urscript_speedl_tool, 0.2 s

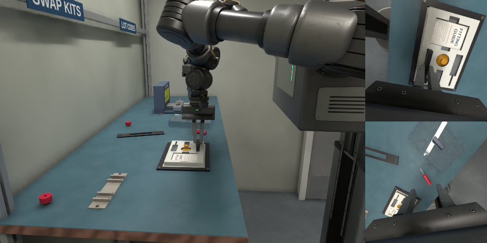R 53 172 1048, 0 100 0, 76 0 64, 51. L 49 300 833, -3 99 -12, -99 -1 11, 9. Base. Camera 344, 0 27 96, 100 2 0

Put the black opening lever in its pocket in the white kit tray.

speedl(in_tool([0.000, 0.000, 0.000, 0.00, 0.00, 0.00]), a=5) # right
rq_move(136) # right
speedl(in_tool([-0.004, 0.000, 0.027, 0.00, 0.00, 0.00]), a=5) # left
rq_move(236) # left
set_base([0.000, 0.000, 0.00])
